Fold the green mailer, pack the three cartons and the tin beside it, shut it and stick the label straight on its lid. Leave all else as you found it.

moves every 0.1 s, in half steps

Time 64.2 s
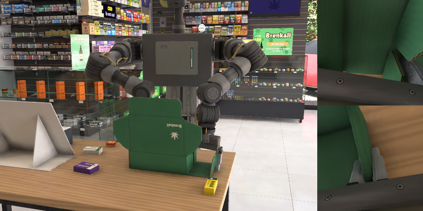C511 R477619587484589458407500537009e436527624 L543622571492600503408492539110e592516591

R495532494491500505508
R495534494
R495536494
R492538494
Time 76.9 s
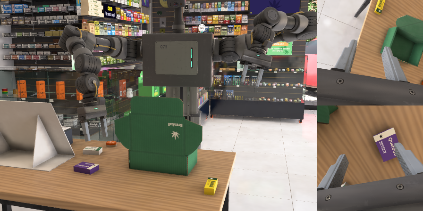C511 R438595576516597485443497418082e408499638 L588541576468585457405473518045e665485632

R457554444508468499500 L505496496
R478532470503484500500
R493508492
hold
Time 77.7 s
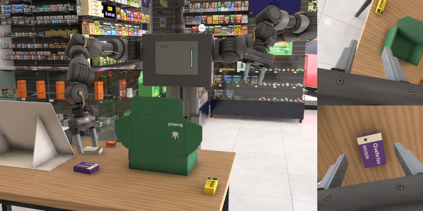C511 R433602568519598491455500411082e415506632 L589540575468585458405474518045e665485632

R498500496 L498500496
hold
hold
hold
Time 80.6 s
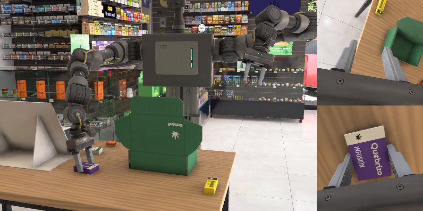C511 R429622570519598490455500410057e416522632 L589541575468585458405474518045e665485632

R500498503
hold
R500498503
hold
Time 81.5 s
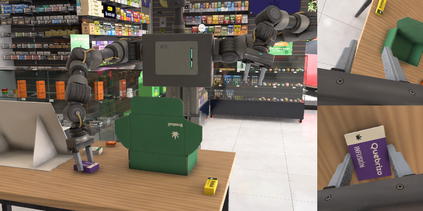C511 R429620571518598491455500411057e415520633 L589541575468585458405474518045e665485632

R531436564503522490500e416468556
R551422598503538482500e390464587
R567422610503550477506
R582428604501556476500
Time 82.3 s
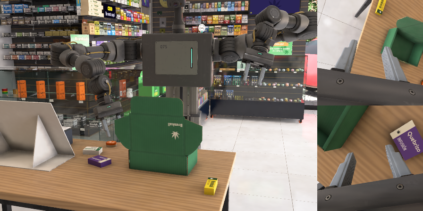C511 R457595599530592475414515452053e391514653 L589540575468585458405473518045e665485632

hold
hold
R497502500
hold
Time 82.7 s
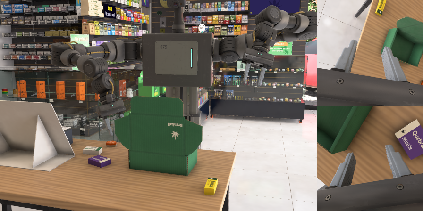C511 R459595599530592475413516454053e391514653 L589541575468585458405474518045e665485632

hold
R474514488501490508529
R447526474501476518500
R433526463502462524500
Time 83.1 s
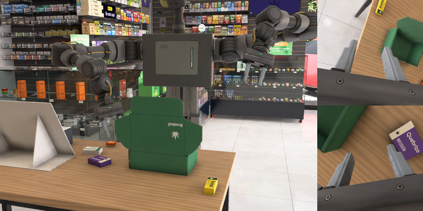C511 R454597597527594477416512448066e392514652 L589541575468585458405474518045e665485632

R439518458502454527500
R451518452503456525500
R462518451503466520500
R477514467503480512500
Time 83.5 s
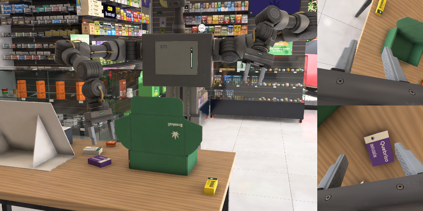C511 R444601588517597485433501426082e399511645 L589541575468585458405474518045e665485632

R488506486
hold
hold
hold
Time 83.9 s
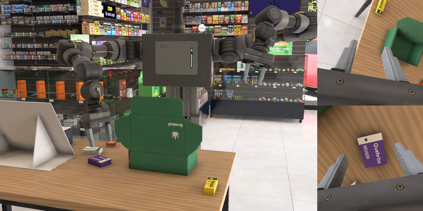C511 R442602586515598487435500424082e400511643 L589540575468585458405474518045e665485632

R491534508
R482568517
R478586518
R486578512
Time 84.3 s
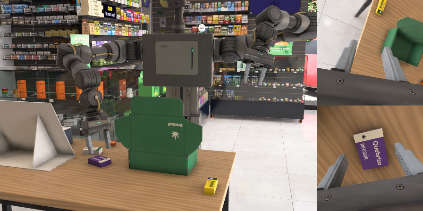C511 R440612589515598487435500424082e399517644 L589541575468585458405473518045e665485632

R494562505
R502544501
R503522500
hold
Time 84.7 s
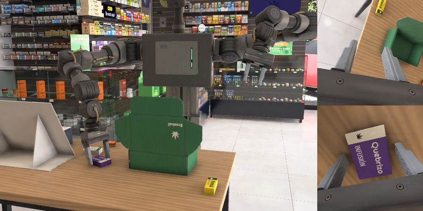C511 R439622589515598487435500424082e400524644 L589541575468585458405474518045e665485632

hold
R499500502500500500471
hold
hold
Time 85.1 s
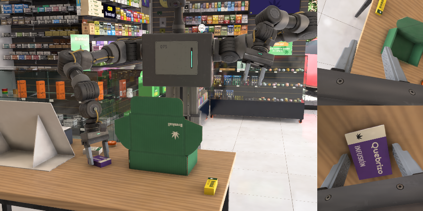C511 R439622589515598487435500424074e400524644 L589541575468585458405474518045e665485632

R500500500
hold
hold
R500500500500500500496
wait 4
R500486500
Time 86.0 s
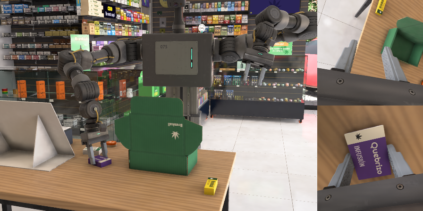C511 R439622589515598487435500424057e400524644 L589541575468585458405474518045e665485632

R501466506500502497500
R510430533497512490500e460458532
R527402564497526485500
R561392568493538479500
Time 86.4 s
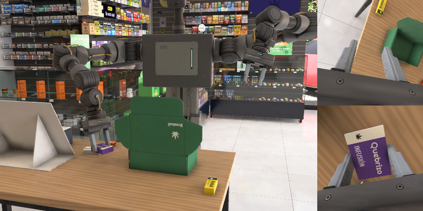C511 R443607597520596483427503432057e394517650 L589541574468585458405474518045e665485632

R594398545492546478500
R621416513492552481500
R636432484491556485500
R641450465495556491500e600472400
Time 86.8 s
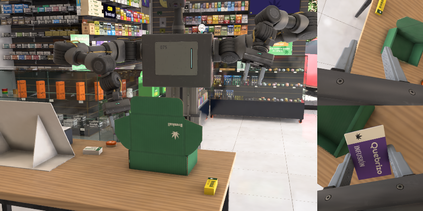C511 R466592598522592469408509461057e395512648 L589540575468585458405474518045e665485632

R640462454496558495500e634466389
R638476450502558501500e669468386
R634490447506560505500e692472398
R636506446514562508500e718454418
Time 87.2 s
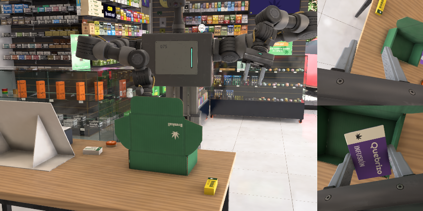C511 R493588588508593465400508500057e426506626 L589540575468585458405474518045e665484632

R630526449521560509500e728460444
R617546457524552508500
R594566469521538506500
R555586484513522503500
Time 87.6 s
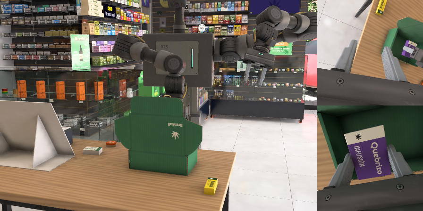C511 R515598580493598479405500533057e466505619 L590541575468585458405473518045e665485632

R519596495
R497596500
R496592502
R499570502
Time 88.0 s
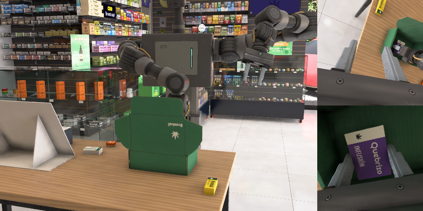C511 R516616580493598481406500534057e473519619 L589540575468585458405474518045e665485632

R502550501
R500524500500500500500
hold
hold
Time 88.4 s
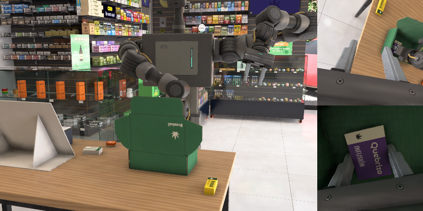C511 R516621580493598481406500534057e475524620 L589541575468585458405474518045e665485632

hold
hold
R500500500500500500514
hold
hold
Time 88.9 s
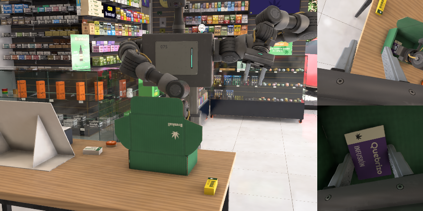C511 R516621580493598481406500534057e475524620 L589541575468585458405474518045e665485632

hold
hold
hold
hold
hold
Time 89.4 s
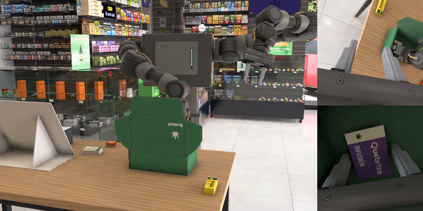C511 R516621580493598481406500534071e474524620 L589541575468585458405474518045e665485632

R500476500
R500438500
R500404500
R499392502
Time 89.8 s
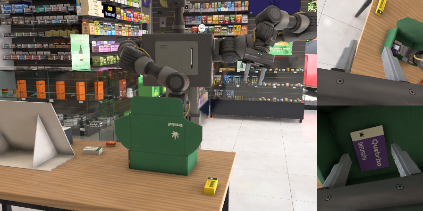C511 R516614580493598480406500534071e472517619 L589541574468585458405474518045e665485632

R475404516500508500503
R431432540498520499500e422426500
R388460563497534498500e394426506
R365478573494546498500e388434514
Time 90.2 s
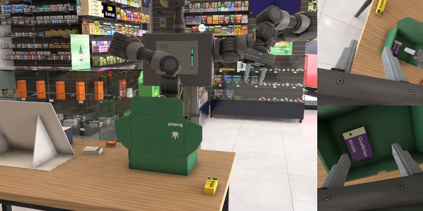C511 R505596586491597480411501545074e459503619 L589541574468585458405473518045e665484632

R358492575494556498500e388454520
R358498572496560499500e390476524
R357504567498562499500e391490530
R354512561500564500500e395488535
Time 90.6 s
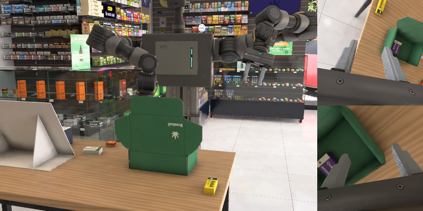C511 R478595600485597480434505575074e438496623 L589541575468585458405473518045e665485632

R351514559502566501500e404484539
R354514559503566500500e400490547
R356514558506568499500e394502555
R359514561506568499500e393506564
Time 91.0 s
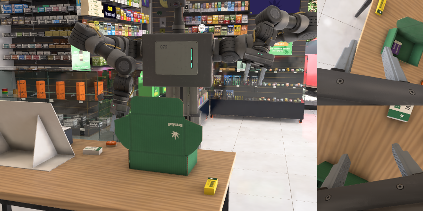C511 R452597610479597488469505595074e417495633 L589541575468585458405473518045e665485632

R364518564507564498500
R369524568505558496500
R399524556505542496500e411530575
R446514531
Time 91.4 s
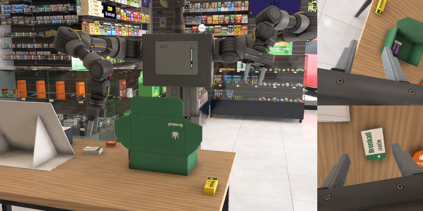C511 R424601624479598502513501599074e396499648 L589541575468585458405474518045e665485632

R485504509502506501500
hold
hold
hold
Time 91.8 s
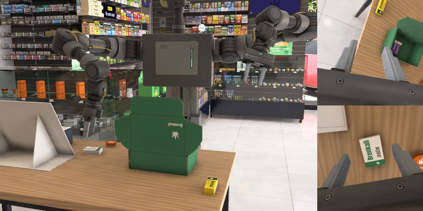C511 R422602625479598504516500599074e395500649 L589541574468585458405473518045e665485632

hold
R496500502
R497500500
hold
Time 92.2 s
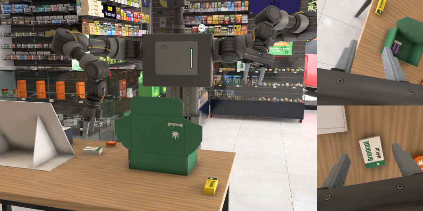C511 R421602625479598503516500599074e395500650 L589540575468585458405474518045e665485632

hold
hold
hold
R514534498
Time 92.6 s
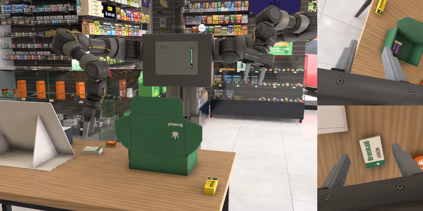C511 R421602625479598503516500599074e395500650 L589541575468585458405474518045e665485632

R529566495
R528584494
R516576495
R506562499
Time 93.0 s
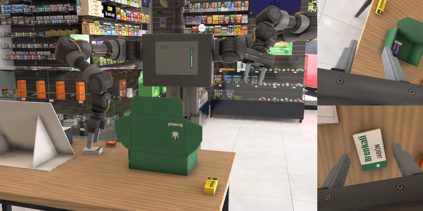C511 R426616624479598504516499599074e399511644 L589541574468585458405473518045e665485632

R502544501
R499524502
R500510500
hold
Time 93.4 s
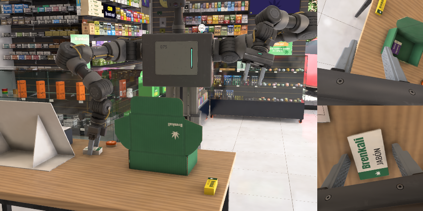C511 R426622624479598504516500599074e400515644 L589540575468585458405474518045e665485632

R502500501500500500472
hold
hold
hold
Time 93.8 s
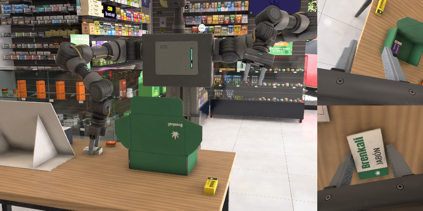C511 R426622624479598504516500599049e400515643 L589541575468585458405474518045e665485632

hold
hold
R500498500498500499495
hold
hold
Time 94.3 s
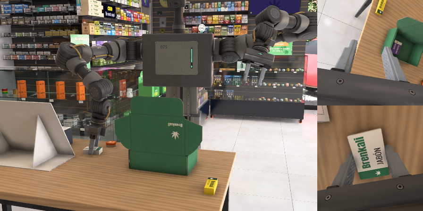C511 R426622624479598503516500599050e400515644 L589541575468585458405474518045e665485632

R500500500
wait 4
R501498498
hold
hold
R502500501
hold
hold
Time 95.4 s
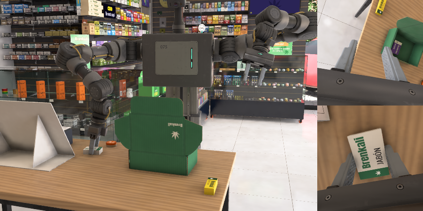C511 R426622624479598503516500599050e400515644 L589541575468585458405474518045e665485632

R500484500e502480497
R505466496502496501500e503470492
R537436478504480501500e530454475
R575418462506460502500e558444454
